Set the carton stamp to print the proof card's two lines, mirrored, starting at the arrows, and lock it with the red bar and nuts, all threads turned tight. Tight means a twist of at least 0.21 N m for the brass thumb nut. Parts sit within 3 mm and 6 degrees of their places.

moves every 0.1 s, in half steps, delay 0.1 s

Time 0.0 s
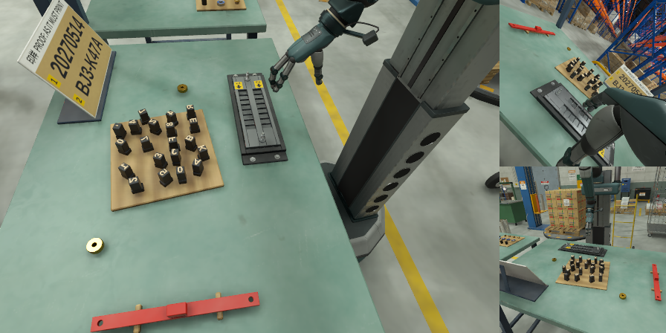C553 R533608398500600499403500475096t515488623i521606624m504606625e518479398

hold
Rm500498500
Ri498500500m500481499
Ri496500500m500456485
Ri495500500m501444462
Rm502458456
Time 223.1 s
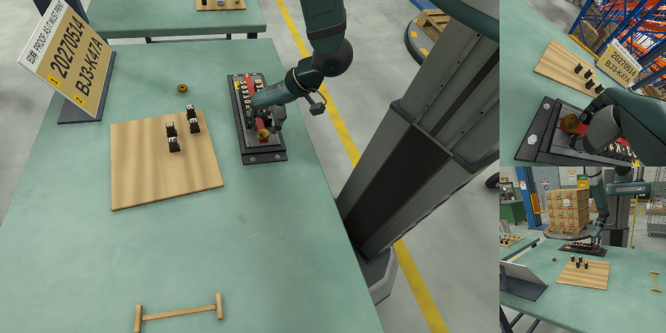C553 R512626375500600500402500519020t515522624i515570625m506543574e514490379

R484498457501486502500i500501500
R503500465501490502500t506510500
R528500489500498500500t504511499
R546500512500506500500t501504500
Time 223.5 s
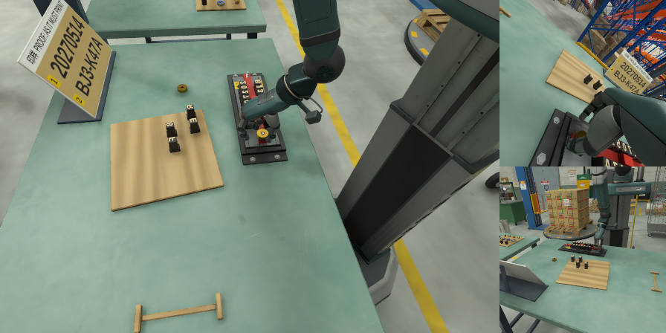C553 R508626367500600500400500509023t515519624i515572625m506543574e513489370

R549500532500514500500t499500500
R538500544500518500500
R516502543499516498500
R497502535499510498500t500499500i500489499
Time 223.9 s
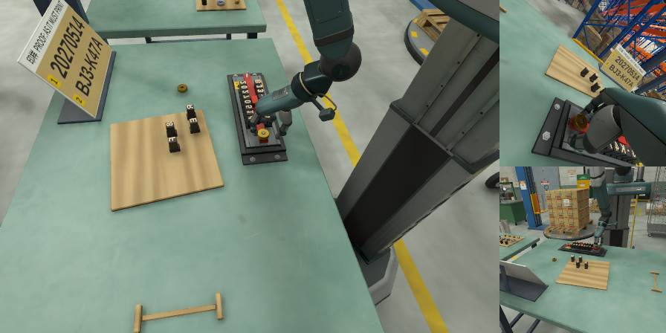C553 R516626372499600500402499517024t515523624i515581626m506543574e513492377

R471500514500502500500i500491499
R455500490500494500500i500498500
R453500467500486500500
R464500455500484500500
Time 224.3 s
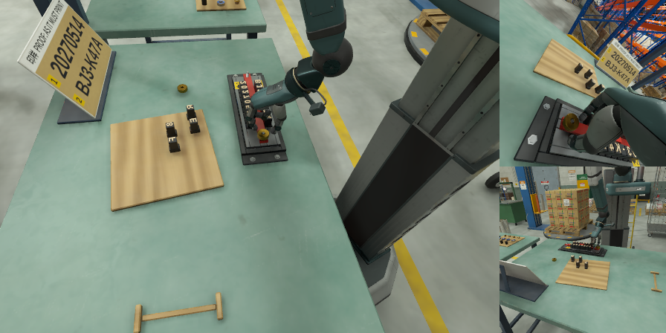C553 R511627375500600499402500520019t515522624i515570625m506543574e514490379

R484498457501486502500i500501500
R499498465501488502500t505510499
R506500479t503510499
Rt501503500
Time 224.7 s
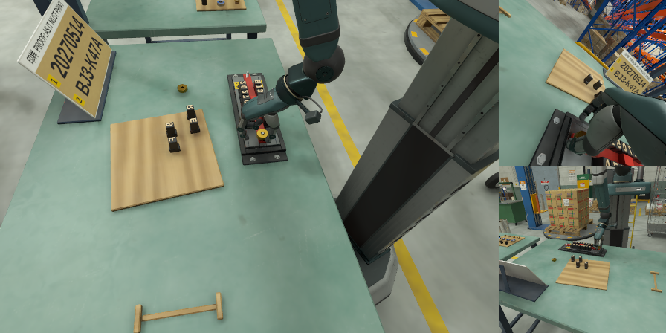C553 R508626367500600500400500509023t515520624i515572625m506543574e513489370

hold
Rt499498500
R503500501t499499500
R522500510500504500500
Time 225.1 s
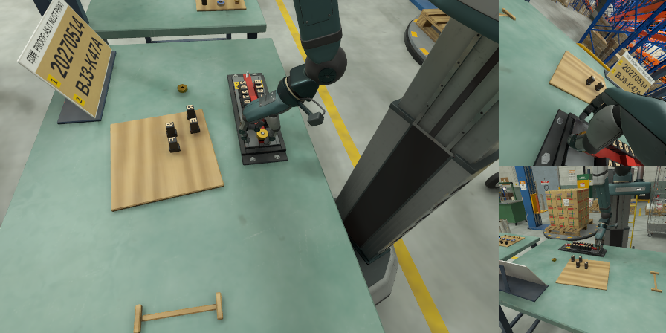C553 R508626366500600500400500508020t516523624i515572625m506543574e512489369

R544500519500508500500
R547500533500514500500
R536502545500518500500
R517502545499516498500
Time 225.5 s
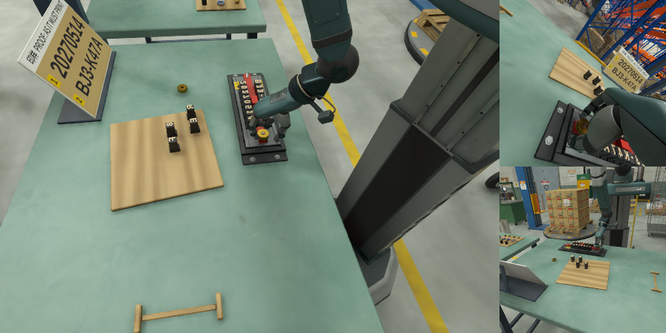C553 R515626370499600500401499514023t515522624i516577626m506543574e513491374

R497502537499510498500i500489499
R471500514500502500500i500491499
R452498488500494500500i500498500
R451500468500486500500
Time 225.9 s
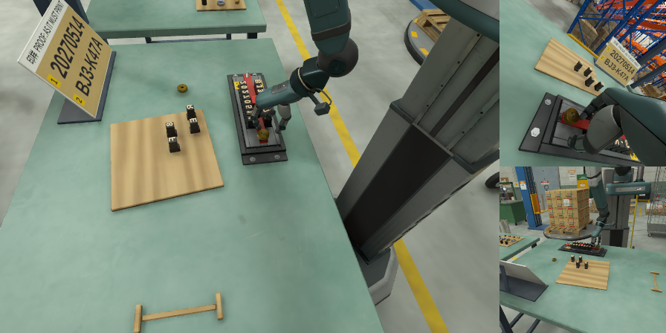C553 R514627376500600499402500522020t515522624i515571625m506543574e514491380

R464500455500482500500i500502500
R486498456501484502500t504504500i500501500
R503500465501490502500t507510500
R528502489500498500500t504510499
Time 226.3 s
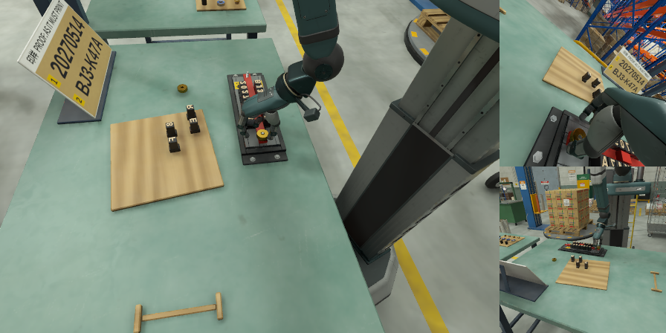C553 R508626369500600500401500511028t513515625i515572625m506543574e513489372

R546500512500506500500t501503500
R549500532498514501500t499500500
R538500544500518500500
R517502545499516498500t499499500
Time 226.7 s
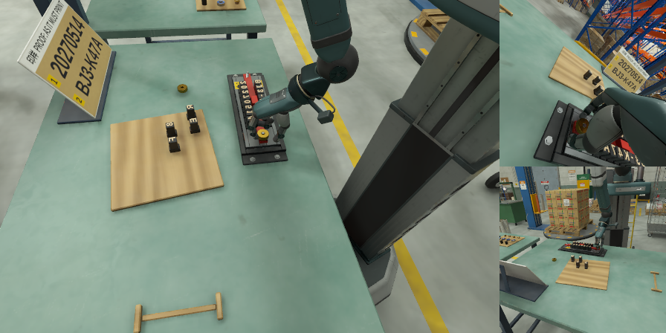C553 R515626370499600500401499514022t516523624i516577626m506543574e513492374

R497502537499512498500i499489499
R471500514500502500500i500490499
R453498490502492499500i500497500
R451500468502486499500i500501500
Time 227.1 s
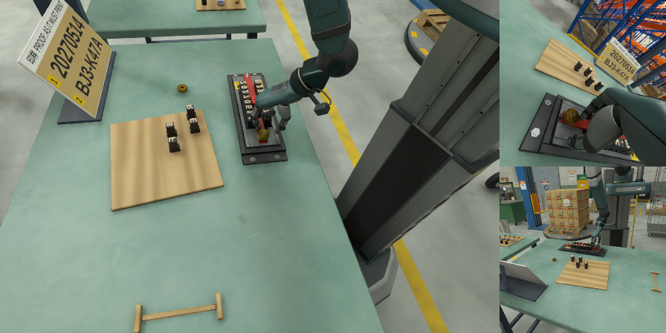C553 R514627376500600499402500521020t515522624i515571625m506543574e514491380

R464500455500484500500
R486498456501486502500
R505498465501490502500t507510500
R527500487500498500500t506512499
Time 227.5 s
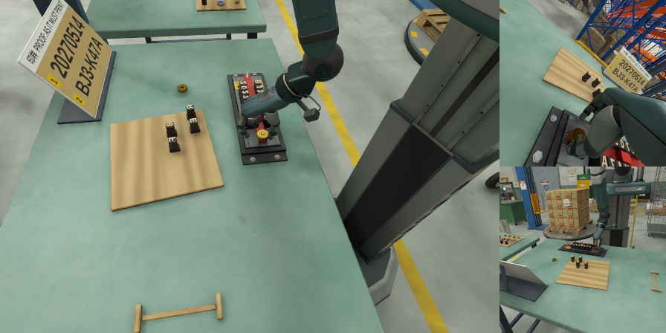C553 R508627369500600500401500511029t511513625i515572625m506543574e513489372

R546502512498506501500t502505499
R547500533498514501500t500501500
R538500544500518500500t499498500
R517502545499516498500
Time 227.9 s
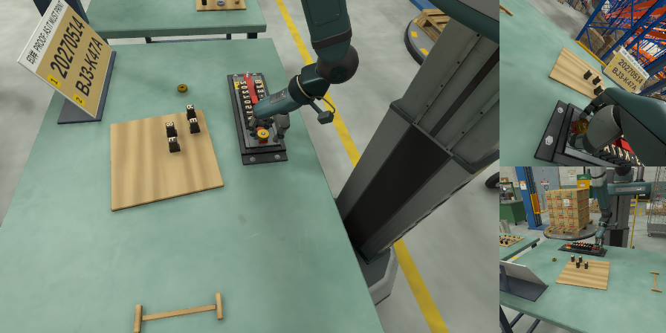C553 R515626370499600500401499514021t516524624i516577626m506543574e513492374

R497502537499512498500i499489499
R471500514500502500500i500490499
R453498490502492499500i500497500
R452500469502486499500i500501500
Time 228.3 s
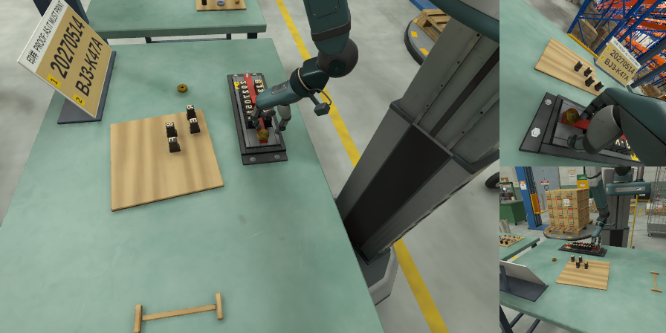C553 R514627376500600499402500521020t516522624i515571625m506543574e514491380

R467500456500484500500
R496498457499486503500t503504500
R521498468499492503500t506510500
R524500496500500500500t504509500
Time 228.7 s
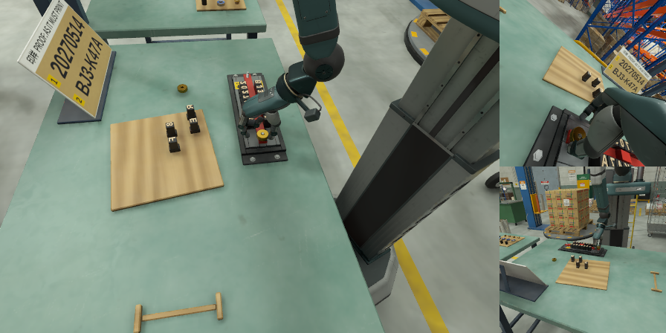C553 R509627369500600500401500511026t513516624i515572625m506543574e513489372

R515500520500508500500t501502500
R508500525500510500500
R504502518500506500500t499498500
hold
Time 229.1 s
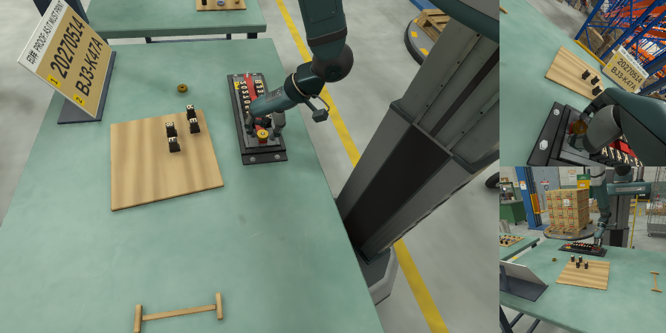C553 R512627371500600500401500514019t516523624i515572625m506543574e513491374

hold
R501498502
hold
hold
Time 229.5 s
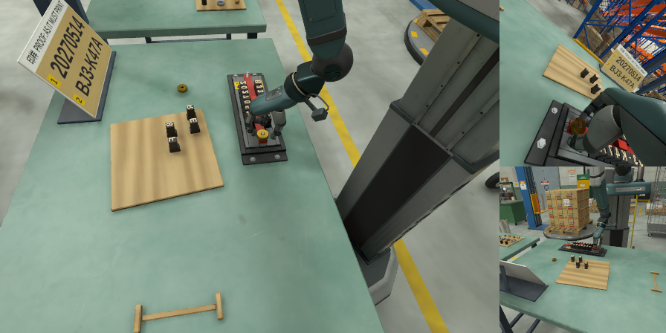C553 R512627371500600500401500515021t515522624i515572625m506543574e513491375

hold
R498502501
R496504501
hold
hold
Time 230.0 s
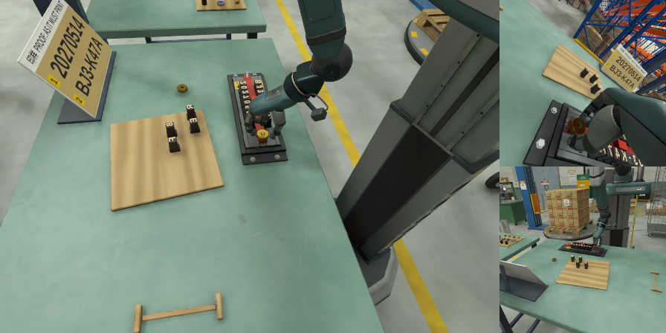C553 R512627372500600500401500515021t515522624i515572625m506543574e513491375

hold
Rt500505500i500497500
hold
Rt500505500i500497501
Rt500499500i500497500
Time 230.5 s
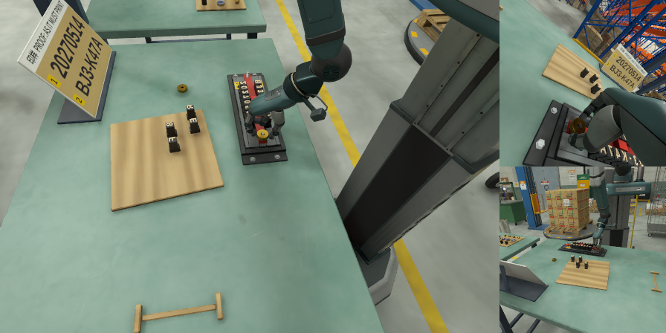C553 R512627372500600500401500515016t515525625i515570625m506543574e513491375

Rt500499500i500496500
Ri500494500
hold
Rt500504499i500497499
Rt500509498i501494498m500500497
hold
Rt501509498i502492498m500500497
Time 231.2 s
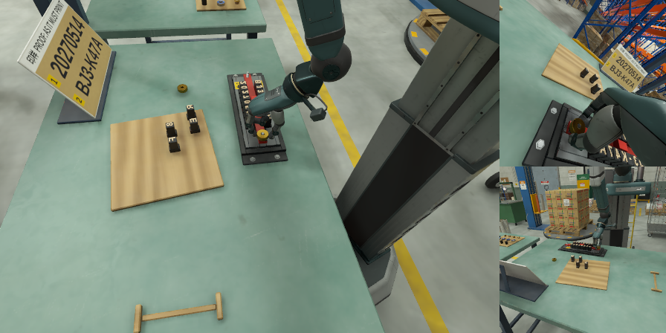C553 R512627372500600500401500515015t515525624i515566625m506543574e513491375

Ri501492498m500500497
Rm500500497
Rm500500497
Ri501491498m500500497
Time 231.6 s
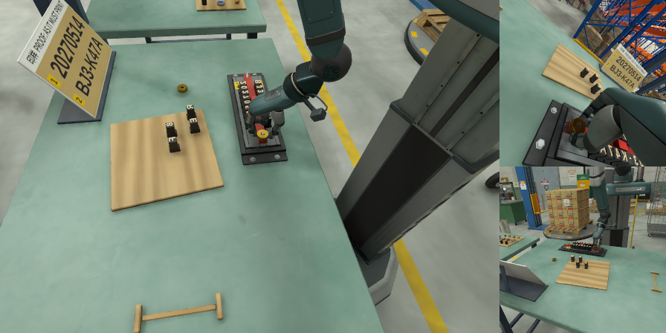C553 R512627372500600500401500515014t515526624i515566625m507543569e513491375

Rt501509499m500500497
Rm500500497
Rt501509498m500500497
hold
Rt501510498m500501498
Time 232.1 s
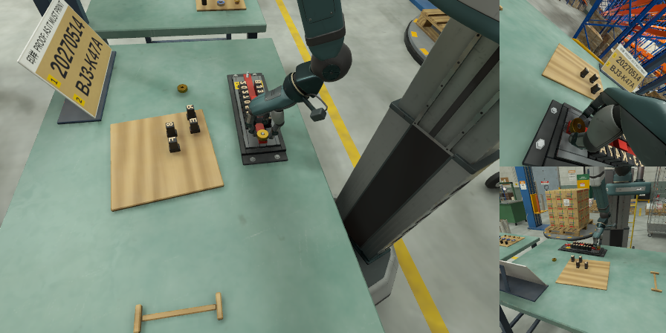C553 R512627372500600500401500515013t515526625i515566625m507543565e513491375

Ri502490497
Rm500501499
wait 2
Rt501505499i501495499m500500501
Rt500496500i500504500m500500502
Rt498495500i502505500m500499503
Rt492497500i507503500m500499503
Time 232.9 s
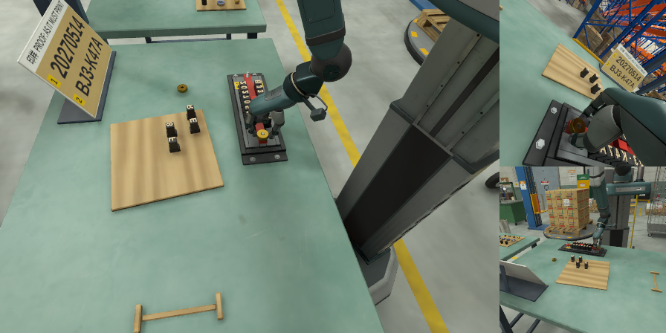C553 R512627372500600500401500515017t515525625i515568625m507545564e513491375

Rt486502500i513498500m500500503
Rt484507500i515493500
Rt489509500i511491500m500500502
Rt498510500i503491499
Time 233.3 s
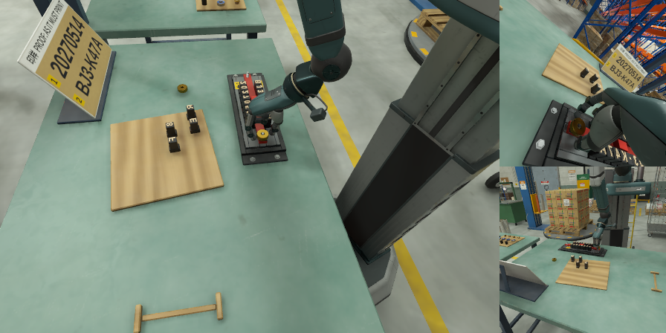C553 R512627372500600500401500515014t499526625i530566625m507544567e513491375

Rt506512500i495489498
Rt510513499i493488497m500500501
Rt510507500i494491498
Rt510506499i494492497
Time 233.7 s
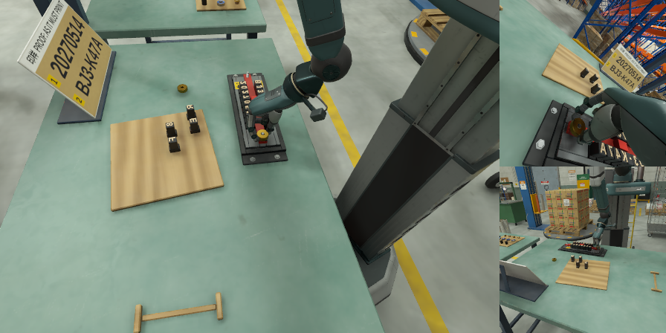C553 R512627372500600500401500515002t500534625i530559625m507544569e513491375

Rt510505499i493492497
R500500500499502498500t512506498i493493496
Rt513506498i492493496m500500501
R503498503500500500500t515507498i492493497
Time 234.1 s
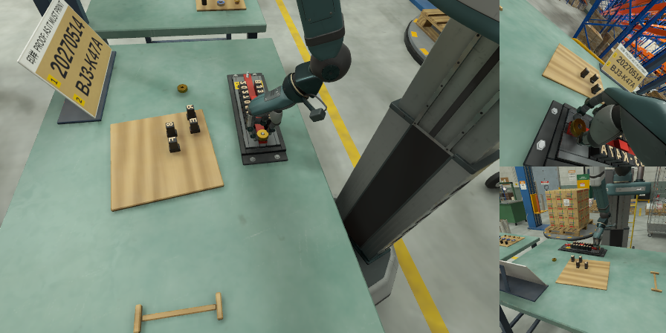C553 R512627371500600499401500515006t501532624i526561625m507544569e513491375

Rt516508498i493492497
R501498504t515509498i494490497
Rt514510498
Rt511497501i497502500
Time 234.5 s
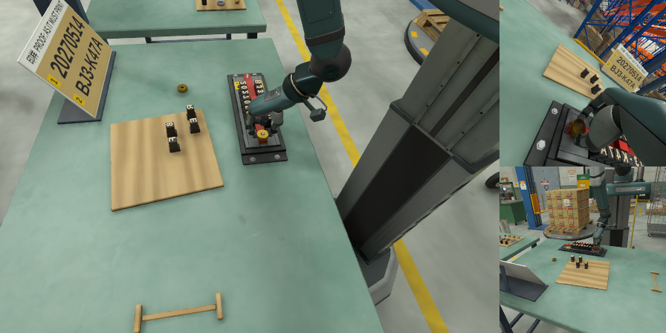C553 R512627371500600500401500515011t506528624i518565625m507544570e513491375

Rt509494500i498505500
Rt508494500i499506500
Rt498497500i504503500
Rt488501500i511499500
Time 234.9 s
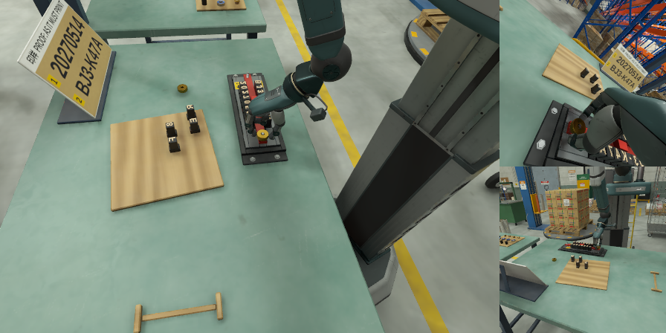C553 R512627371500600500401500515018t516523624i515569625m507544570e513491375

Rt483506500i516494500
Rt484509500i514492500
Rt493510500i507491499
Rt503511500i498490498
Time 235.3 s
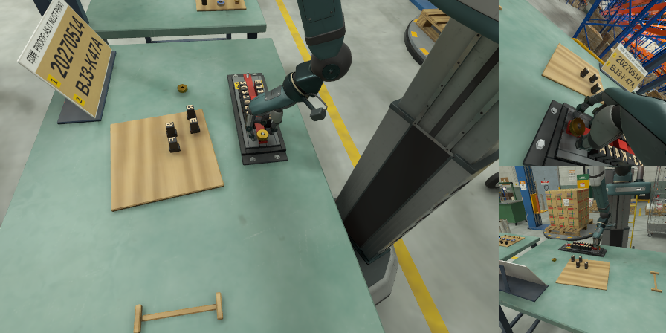C553 R512627372500600500401500515011t498528625i532564626m507544570e513491375

Rt509513499i493488497
Rt511507500
Ri494491498
Rt510505499i494492497
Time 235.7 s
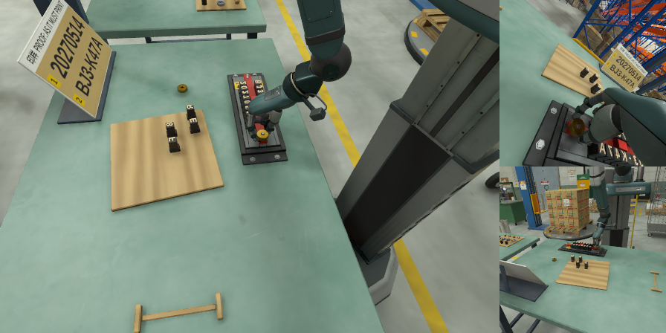C553 R512627372500600500401500515003t500534625i530560625m507544570e513491375

Rt511505499i493492497
Rt513505498i493492496
Rt514506498i492492496
Rt516507498i492492496
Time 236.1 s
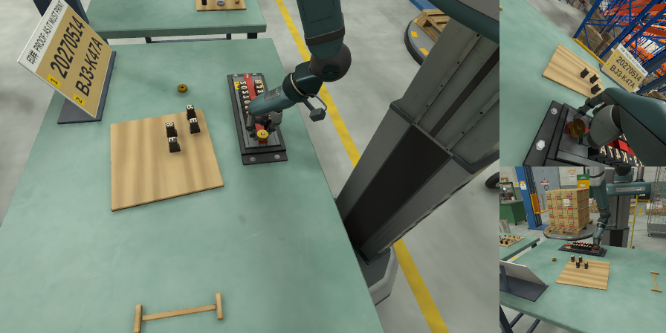C553 R512627371500600500401500515006t501532624i525562625m507544570e513491375

Rt515509498i493491497
Rt515510498
Rt511509498i499490497
Rt510504499i499495498
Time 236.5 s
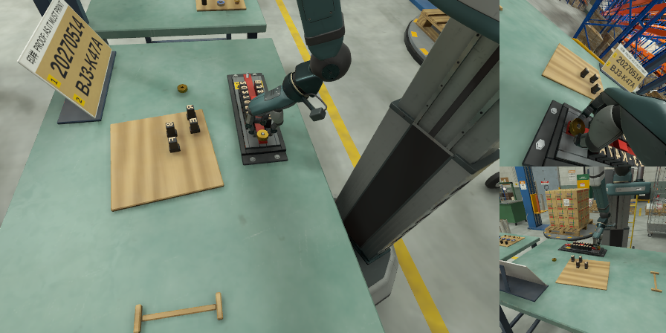C553 R512627372500600500401500515010t507529624i516565625m507544570e513491375

Rt510496501i498503500
Rt510493501i498506500
hold
R501500502t502497500
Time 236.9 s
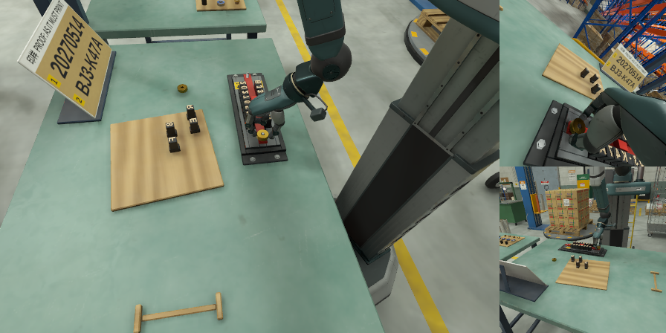C553 R512627371500600500401500515018t515524625i515569625m507544570e513491375

Rt499499500i500501500
Ri501500500
Rt500501500i501500500
Rt500501500i500501500m500500502
hold
Rt500497500i500503500m500500502
Rt499496500i500504500m500500502
R500498500
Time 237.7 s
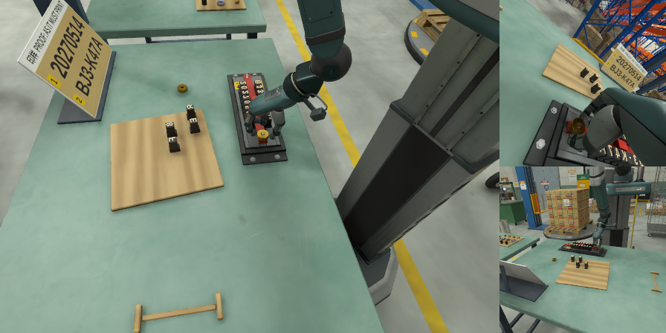C553 R512627372500600500401500515021t516522625i515572625m507544572e513491375

Rt500498500m500500502
R500498500
hold
R500498500
R500486500
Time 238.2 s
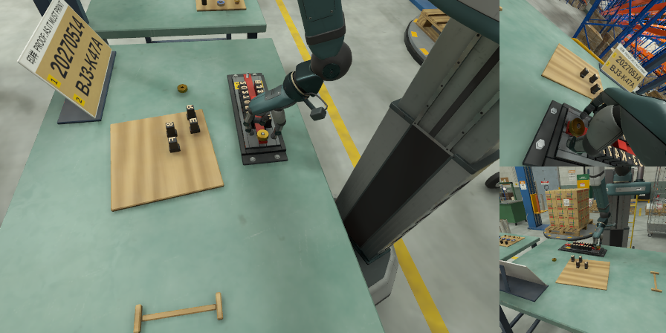C553 R512627372500600500401500515026t515519624i515575625m507544574e513490375

R500468500
R500452500
R500442500
R500448500
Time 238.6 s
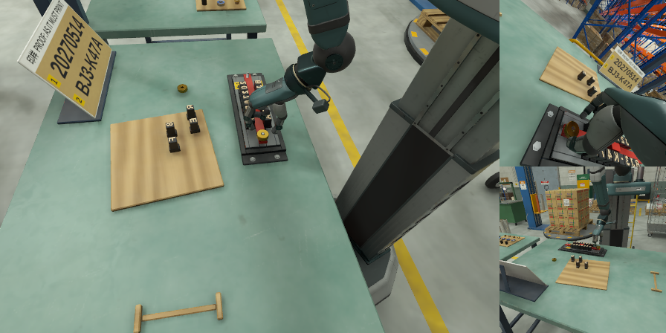C553 R512620372500600500401500515026t515519624i515575625m507544574e514484375

R500466500
R500484500
R500494500
hold
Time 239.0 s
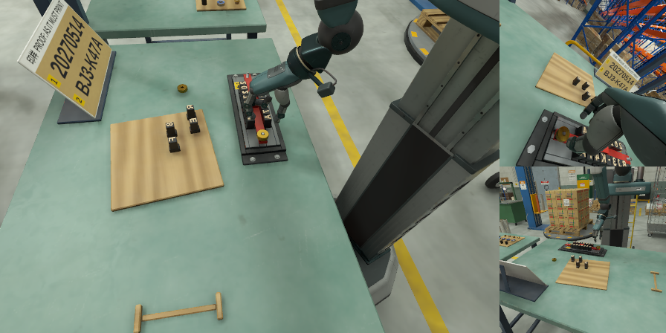C553 R512612372500600500401500515026t515519624i515575625m507544574e516475375

hold
B498500500
B488500500
B472500500
